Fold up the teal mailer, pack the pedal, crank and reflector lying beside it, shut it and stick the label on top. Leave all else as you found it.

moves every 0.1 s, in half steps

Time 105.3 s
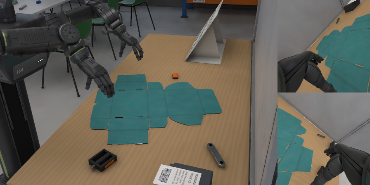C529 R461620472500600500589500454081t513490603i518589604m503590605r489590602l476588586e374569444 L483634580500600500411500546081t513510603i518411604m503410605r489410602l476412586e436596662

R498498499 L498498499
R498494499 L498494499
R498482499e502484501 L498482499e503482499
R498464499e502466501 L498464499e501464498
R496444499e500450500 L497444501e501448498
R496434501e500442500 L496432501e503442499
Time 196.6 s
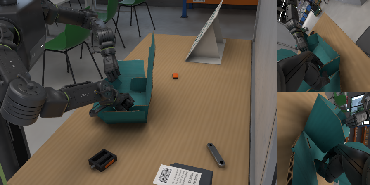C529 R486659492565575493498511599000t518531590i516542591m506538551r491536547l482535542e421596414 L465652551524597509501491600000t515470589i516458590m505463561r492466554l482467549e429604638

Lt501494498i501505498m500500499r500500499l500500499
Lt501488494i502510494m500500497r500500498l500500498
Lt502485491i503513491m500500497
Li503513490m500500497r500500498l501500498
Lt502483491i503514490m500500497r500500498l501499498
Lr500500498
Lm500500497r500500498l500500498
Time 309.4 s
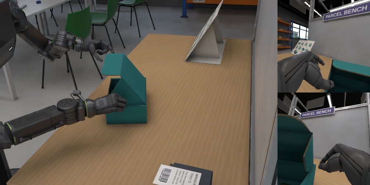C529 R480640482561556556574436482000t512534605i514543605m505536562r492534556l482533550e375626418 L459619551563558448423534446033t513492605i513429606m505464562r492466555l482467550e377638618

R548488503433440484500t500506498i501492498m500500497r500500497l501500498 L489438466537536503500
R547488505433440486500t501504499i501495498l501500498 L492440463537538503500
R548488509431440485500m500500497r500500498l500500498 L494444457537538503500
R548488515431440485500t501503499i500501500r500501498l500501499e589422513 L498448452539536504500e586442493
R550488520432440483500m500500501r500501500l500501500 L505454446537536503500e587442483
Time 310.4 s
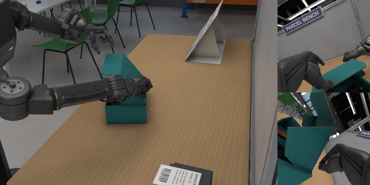C529 R500638494541587529529457586000t512532605i515541605m505536561r492534554l482533549e408601428 L463604529537584460410542505033t513492605i513429606m505464562r492466555l482467550e409614615

R548492607435446485500 L543500422525524503500e566416460
R534506589449458488500 L548504422521522501500e557432448
R519522558467472492500 L548506422521520501500e548452439
R504540529 L548510420519518501500e543464430
R498546512 L546510421519518501500e536474426
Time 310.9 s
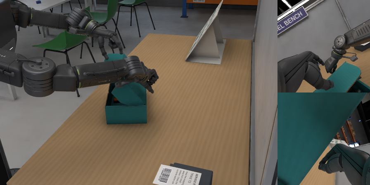C529 R505641507541590515505482598000t512533605i515541605m505536561r492534554l482533549e421595449 L472606514531590469411539524033t513492605i513429606m505464562r492466555l482467550e421601605

R495538502 L535508440e524482445
R496522501
hold
hold
L498498499
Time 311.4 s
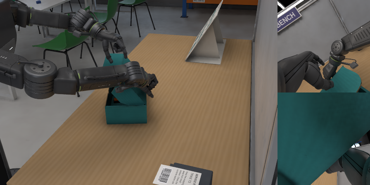C529 R505645508541590514505482598000t512533605i515542605m505536561r492534554l482533549e421597451 L475607509529591472412537530033t513492605i513429606m505464562r492466555l482467550e424598598

hold
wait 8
Rt500504499i500499500m500500499
hold
Rt501506498i501497499r500500499l500500499
R496500501t501506498m500500498r500501498 L497504501
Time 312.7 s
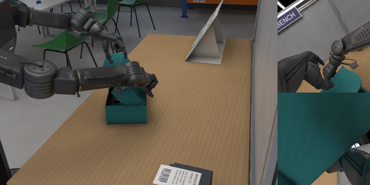C529 R505645507541590514505482598000t512534605i515543606m505536560r492534554l482533548e421597451 L476607508529591472412538530033t513492605i513429606m505464562r492466555l482467550e424598598

R491508501498500499500r500500498l500500498 L496512501499500497500
R487514502i500496498m500500498r500501498 L492520499499500496500
R484520503 L490524498498502495500
R485518501l501501499 L487528500498502495500
Rm500501499 L485532501498500495500
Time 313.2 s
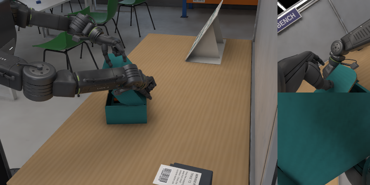C529 R503649508541590514505483598000t512535604i515543605m505536558r492535551l482534546e420598449 L474611508532590470413540530033t513492605i513429606m505464562r492466555l482467550e422601599

L482536502498500493500
Ri501496499 L480538501t499500500
Rt501504498 L478540501498500493500
L483540500496500492500
Rt501511496i501488495 L485542501497500490500
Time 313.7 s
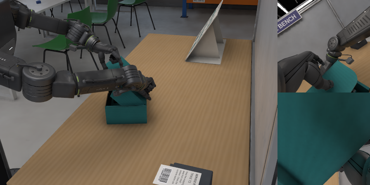C529 R503649508541590514505483598000t512535604i516543606m505537557r492535551l482534546e420599449 L471618508536588469415544529033t513492605i513429606m505464562r492466555l482467550e420607601

R497498501t502519492i503480490m500500499r500500499l500500499 L487544502496500488500
Rt504526487i504474485m500500498r500500498l500500498 L489546502494500483500
Rt505527485i505472483m500500498 L493546502491500478500
Rt508526486i506474484m500500498r500500498l500500498 L497546503491500473500e467548514
Rt508518490i504486490m500500498r500500498l500501499 L501548503490500469500t499499499e464550512
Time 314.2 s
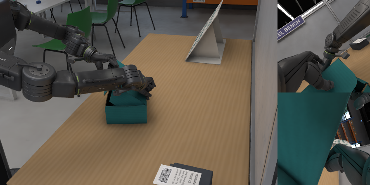C529 R503649508541590514505483598000t508547598i517528599m505538555r492535549l482534544e420599449 L470626509547582466421556527034t513493605i513429606m505464562r492466555l482467550e414615603

Rt507512493i503491494m500500498l500501499 L501548503490500469500
Rt506504498i501499500m500500498r500501498l500501498 L497544503491500473500
Rt505495502i500507504m500500498 L490542503493500478500t498497500
Rt503490504i499511505 L487540502494500483500t497497500
Ri500509504m500499500r499500501l500500501 L486540503494500483500
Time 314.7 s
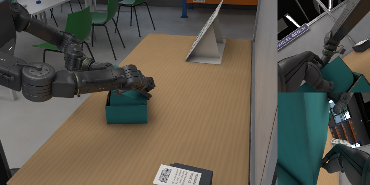C529 R503649508541590514505483598000t508543600i516533602m505539553r492536547l482535542e420599449 L469634509559571462431569523035t513494604i513429606m505464561r492466555l482467550e407624604

Ri500508503m500499502r499500502l500499503 L486538503494500483500t498496501
Rm500499503r500499503 L487534502t498495501m500500502r500500501
Rm500499503l501499502 L491522501497500490500
Rt503496502 Lt498495500
Ri501507503r500500501l501500501
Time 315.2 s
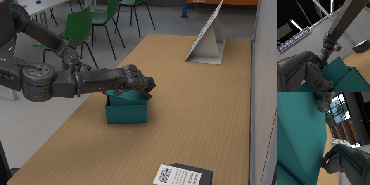C529 R503649508541590514505483598000t508542600i516533601m505537556r492535550l482534545e420599449 L467639509563566460436574522034t513493605i513429606m505463562r492466556l482467550e402630604

Rl500500501 Lt498495500m500500501
hold
hold
Rt502496501i501507503 L502496513504500512500
L499494527508500524500t498494500e522464527
L494490538511500534500t498495499e529450536
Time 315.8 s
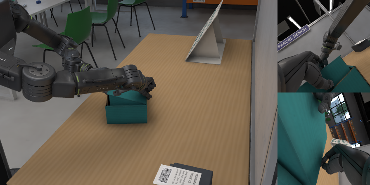C529 R503649507541590514505483598000t508541600i517534602m505537557r492535551l482534546e420599449 L466639511559571462431569523031t512490605i513429606m505463563r492466556l482467550e403628606

Rm500500501 L491490542512500536500e529446538
Ri501506503 L486500533511500534500m500500499
L484514522511500529500t501503500
L483528511510500525500t502504501
L485534505510500521500
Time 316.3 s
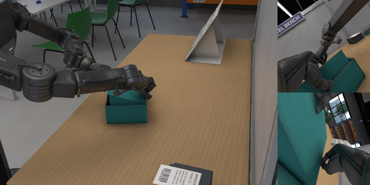C529 R503649508541590514505483598000t508540600i517536603m505537557r492535551l482534546e420599449 L463641516542584467419552527033t512491605i513427605m505463562r492466556l482467550e406621611

Ri501504502 L487536502507500515500t501502500
L491534501504500512500i499503500
Rt501497501 L493532502503500510500
L494530500504500508500i499504500
Ri501503501 L494530500504500508500i500504500
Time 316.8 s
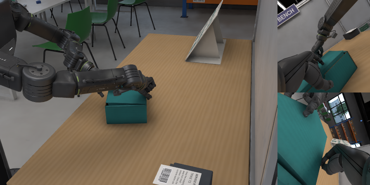C529 R503649508541590514505483598000t508540600i518537604m505537557r492535551l482534546e420599449 L462647517536588469415545529034t513492604i512427605m505463562r492466556l482467550e406622610

L496528501i500505500
L496520501501500504500
Li500505500
L497506501i500505500
Rt502499501 Li501507500
hold
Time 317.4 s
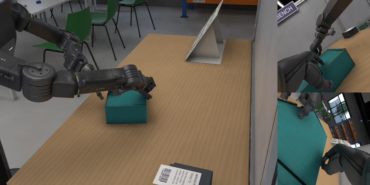C529 R503649508541590514505483598000t508539601i518537604m505537557r492535551l482534546e420599449 L461650517535589470415543529034t513492604i513427605m505463562r492466556l482467550e405623610

Ri500503501 L500506500501500503500i501508500
hold
Li500508500
R497496501 L498502499t500497500i500507500
R497470501t501494502i500507503m500500501r500500501l500500501 L498486499t500495500e510486502
R498440499501502498500t501485503i499516504m500500503r500500502l501499502 L499466502t500495500i500506500
R495404485504506495500t501480503i499521503m500500505l500499503 L501446504502506501500t500496500
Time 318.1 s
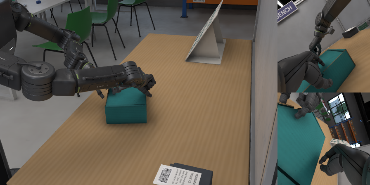C529 R503644508542590513505483598000t509530603i517548607m505537560r492535552l482533547e420597448 L462648517534589470414542529027t513487604i513432605m505463562r492466556l482467550e406622610

R492386465509514493500t501485501i498516500r500500502l500499503e484446432 L503432510504512499500t500496500i500505500
R486400427519530488500t501492500i498508499e459460398 L505430515510524497500i500505500
R480430391528544482500t502498500r500500502e435478376 L510432521514532497500t500497500i500505500
R477462364535554479500i499500500e412498368 L514446526517542495500t500497500i500504500
R475478352539558476500i499500500e402502377 L516460531518548496500t500496500i500504500
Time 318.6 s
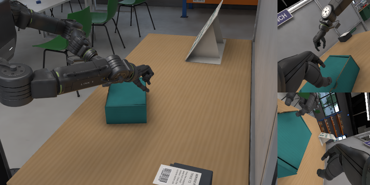C529 R501629491554583514526467591016t511520604i515559606m505537563r492535555l482533550e412590428 L463636520530591471422541548019t513483604i513439605m505464562r492466556l482467550e410611616

R474488361539556476500r500499501 L515474533518548496500t500496500i500504500
R478490375536552477500t501501500i499499499e426466422 L515480533516546497500t500496500i500504500
R476492385534548478500e447432442 L515486533516544497500t500496500i500504500
R478490375535552479500t501501501i498499500e451436452 L519486535517548495500t500496500i500504500
R476492361538558478500i499500500e442466453 L522488538518552496500t500496500i500504500e516404510
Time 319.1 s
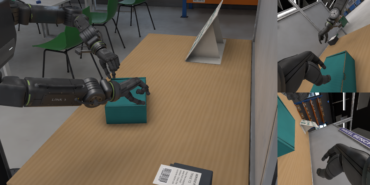C529 R498626466570570511548442566014t512521604i513558606m505537563r492534555l482533550e397583412 L466633527523594474443535575010t513477604i513445605m505464562r492466556l482467550e412595623

R474492350539562476500e435496455 L529486538521554495500t500496500i500504500
R475494346539564474500e439518463 L537486539521552495500t499496500i500505500
R477492347539564474500e447520470 L551484536519550494500t500496500i501505500
R477492349539564474500 L561486531517546495500t500496500i501505500
R478490349539564474500 L570490524514542497500t500499500i500501500
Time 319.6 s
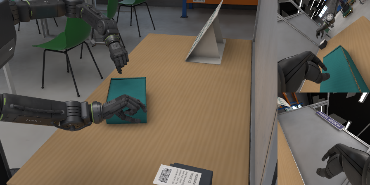C529 R494624436582556496556420524014t512521605i513558605m505537563r492534555l482533550e385583404 L475631534518596481473524593001t513471604i514452605m505464562r492466556l482467550e415583622

R478490349539564474500 L577492516510534497500t501491497i501509497m500500499r500500499l500500499
R478490349539566474500 L582494509505522498500t500498500i500501500m500500501l501500500
R479492365536560477500 L580496504503512499500t501491497i502509497m500500499l500500499e534514431
R485494407525542484500 L555498501t502483493i503516492m500500497r500500498l500500498
R491494450512524490500 Lt499503501i499497501m500500501r500500501l500500501
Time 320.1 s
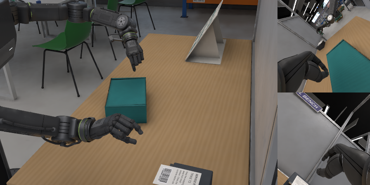C529 R491623410585548478546412486014t512521605i513558605m505537563r492534555l482533550e380587402 L489630535516597482485521597000t513465603i515457604m505463561r492467554l482467549e422587610

Lt499501500i499499500m499500500r500499500l501500500
R499496497 Lt500501500m500500499r500499498l500499499
Lt500502501i500498501m500500501r500500501l500500501
Lr500500501l500500501
hold
L499498502
R499496504
L501498504
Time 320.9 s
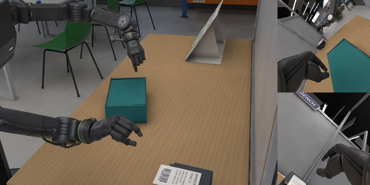C529 R491623408585546475543411483014t512521605i513558605m505537563r492534555l482533550e381587402 L491630535517597482485521597000t512469605i514453606m505464563r492466555l482467550e422587609

hold
R499498504
hold
hold
hold
R502524501
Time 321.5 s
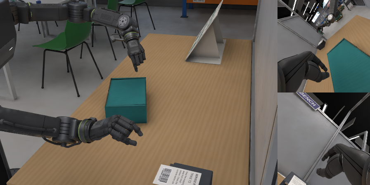C529 R491623408585546475543411483014t512521605i513558605m505537563r492534555l482533550e381587402 L491630536517597482485521597000t512469605i514453606m505464563r492466555l482467550e422587609

R504552499
R504576499502498501500
R505586498e537534526
R505586498e540538530
R507584498500498500500e541540534
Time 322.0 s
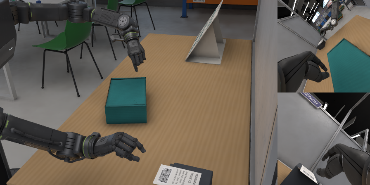C529 R493637407585547476544412483014t512521605i513558605m505537563r492534555l482533550e386592406 L491630536517597482485521597000t512469605i514453606m505464563r492466555l482467550e422587609

R517572495
R526558493
R534536489
R536520488
R535508485
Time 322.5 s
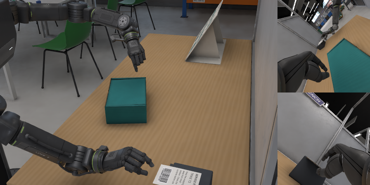C529 R498647406585547477544412483014t512521605i513558605m505537563r492534555l482533550e393600413 L491630536517597482485521597000t512469605i514453606m505464563r492466555l482467550e422586609

R535502485
R535500485
R535498487
R524498492
hold
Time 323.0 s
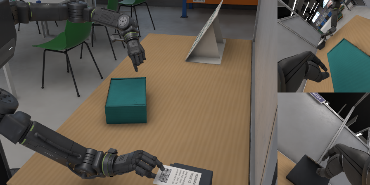C529 R505648403585547477544412483014t512521605i513558605m505537563r492534555l482533550e398603418 L491630536517597482485521597000t512469605i514453606m505464563r492466555l482467550e422586609

hold
hold
hold
R499498502t501504500i500497500
Rt501506500i500495500
Rt500506500i500495500
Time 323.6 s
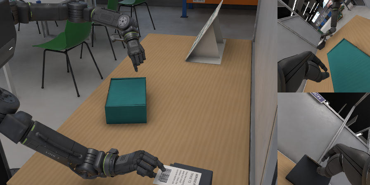C529 R506648402585547476544412483008t513525605i513555605m505537563r492534555l482533550e399603419 L491630536517597482485521597000t512469605i514453606m505464563r492466555l482467550e422586609

Rt500505500i500495500
Rt500505500i500495500
Rt500505500i500495500
Rt500506500i501495500
Rt500506500i501494500
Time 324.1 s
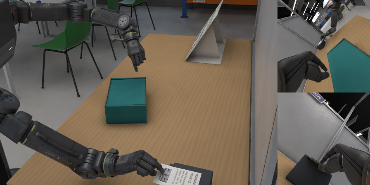C529 R506648402585547476544412483000t513533605i514547606m505537563r492534555l482533550e399603419 L491630536517597482485521597000t512469605i514453606m505464563r492466555l482467550e422586609

Rt500505500i501494500
Rt500504498i500496498
Rt501511495i502490495m500500498r500500498l500500499
Rt502517492i503485492m500500497l501500498
Rt502519491i503483491r500500497
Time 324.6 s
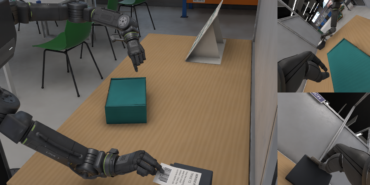C529 R506648402585547476544412483000t513536604i514545605m505537560r492534554l482533548e399603419 L491630536517597482485521597000t512469605i514453606m505464563r492466555l482467550e422586609

Rt502517493m500500497l501501498
Rr500500498l501500498
R497496503t501515494m500500497r500500498l500500498
R494488504r500500498l500500498
R492476505m500500497r500500498l500500498
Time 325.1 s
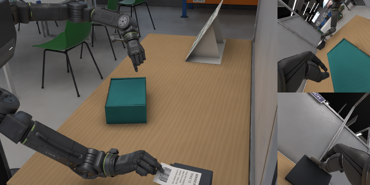C529 R506648402585547476544412483000t513537604i515545605m505537557r492534551l482533546e399603419 L491630536517597482485521597000t512469605i514453606m505464563r492466555l482467550e422586609

R484464509
R476452508t502515493m500500498r500500498l500501498e476462466
R471448511
R468444512m500501498r500501498
R467442514
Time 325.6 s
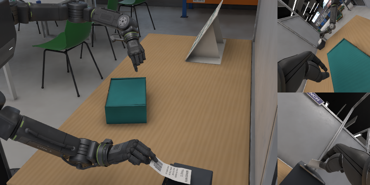C529 R502640404585547476544412483000t513538603i516545605m505537554r492534548l482534543e394596412 L491630536517597482485521597000t512469605i514453606m505464563r492466555l482467550e422587609

R467440514
R469438514
R470442512t503514494r499501499l500501500
R477456511
hold
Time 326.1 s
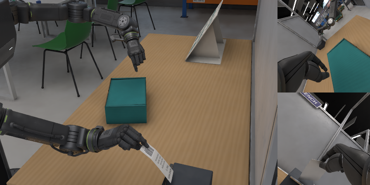C529 R496628406585547476544412483000t513538603i516545605m505538553r491535547l482535543e386590406 L491630536517597482485521597000t512469605i514453606m505464563r492466555l482467550e422587609

hold
hold
hold
R491492548502496501500t504514494r500501500
R484488596506492502500e508494503
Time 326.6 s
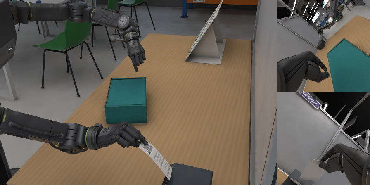C529 R495627409585547477544412483000t513538603i516545605m505538553r491536547l482535543e385589405 L491630535517597482485521597000t512469605i514453606m505464563r492466555l482467550e422587609

R478484637508490503500e511492504
R474482652508488503500e520494509
R475484657508488503500e530502517
R474484659508488503500e535504521 L497498501
R473484661508486503500e543508528
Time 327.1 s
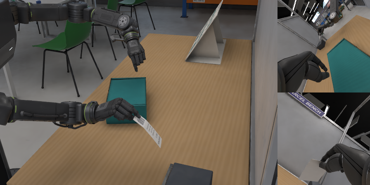C529 R491625438586550486547414481000t513538604i516545605m505538553r491536547l482535543e389589407 L491630536517597482485521597000t512469605i514453606m505464563r492466555l482467550e422587609

R474484659508486503500t505514494
R474482659509486503500e544532537
R474484659509486503500e539558544
R474482659509488503500e533578548
R472482658508488503500e531594560
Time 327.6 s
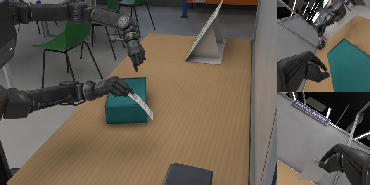C529 R486622470585552496551416481000t513538604i516545605m505538553r491536547l482535543e396596414 L491630536517597482485521597000t512469605i514453606m505464563r492466555l482467550e422587609

R472482658508488503500e527604572
R473482656508486503500e522612585
R473484656508486501500e517618600
R473484654510488502500e511620617
R473484654510488502500e500620634
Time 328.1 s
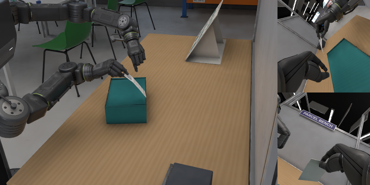C529 R481619501584554506554418481000t513538604i516545605m505538553r491536547l482535543e401617430 L491630536517597482485521597000t512469605i514453606m505464563r492466555l482467550e422587609

R474484646508488501500e491610641
R481488606506492502500e488578608
R487492559t506514494i502483492e491544565
hold
hold
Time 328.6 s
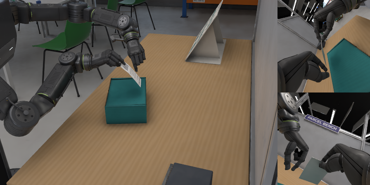C529 R478617518583555511556420481000t513537604i514545605m505538553r491536547l482535543e400631449 L491630536517597482485521597000t512469605i514453606m505464563r492466555l482467550e422587609

R497498501501498498500
hold
hold
R503516499e486514508
R505534498e476526514
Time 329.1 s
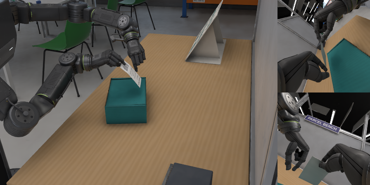C529 R478618518583555512556419481000t514537604i514545605m505538553r491536547l482535543e399632449 L491630536517597482485521597000t512469605i514453606m505464563r492466555l482467550e422587609

R507550498
R505554498 L497500497
R501550498501502498500 L499502485
R494546498 L498506470
R485540499 L501510458
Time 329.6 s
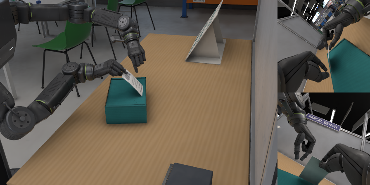C529 R479628518583554511555419481000t514537604i514545605m505538553r491536547l482535543e394637451 L491631533517597482485521597000t512469605i514453606m505464563r492466555l482467550e423587608

R481536499500500500500 L498512452
R477534500 L501512451
R477532500 L499512451
R477534500 L500514453
R477534500 L499516455
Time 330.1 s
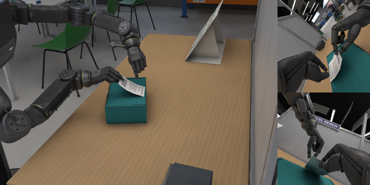C529 R475635518583554512556419481000t514537604i514545605m505538553r491536547l482535543e390639450 L492634524516597482485521597000t512469605i514453606m505464563r492466555l482467550e425589601

R478534501 L501522458
R478536501 L500526464e506508466
R481536499 L499534474
R481534499t504514494 L497540484
R487524500 L496540492
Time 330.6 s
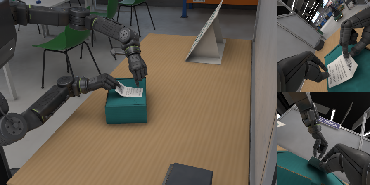C529 R472642518583554512556419481000t514537604i514545605m505538553r491536547l482535543e386641450 L492640518516597482485521597000t512469605i514453606m505464563r492466555l482467550e426591595

L497534497
R496504501 L498528499
L498524499
L498518499
hold
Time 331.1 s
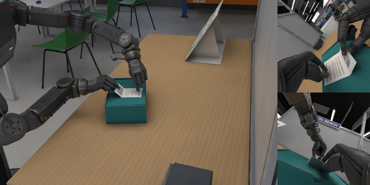C529 R471643518583554511556419481000t514537604i514544605m505538553r491536547l482535543e386642450 L492644518517597482485521597000t512467604i514453606m505464563r492466555l482467550e426594594

hold
hold
Rt503511496i502487495
R498494499t501504499i501496499 Lt501503501
R498492499t500499500i500501500
R496490499t500499500i500501500 Lt501504501
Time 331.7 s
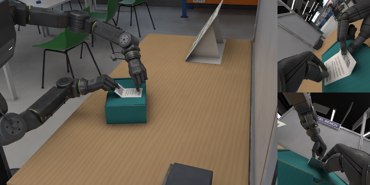C529 R471643518583554511556419481000t513535604i514545605m505538553r491536547l482535543e386642450 L492644518517597482485521597000t512467604i514453606m505464563r492466555l482467550e426594593

R494490498t501499500i500502500
R490488498t501499499i500503500 Lt501504502
R484488498t501495499i499506500m500500501r500499501l500500501
R477488500t501492498i499509500m500501503r500500503l500499503
R466488500t501492498m500500504r500500504l500499502e480510497 Lt500506502
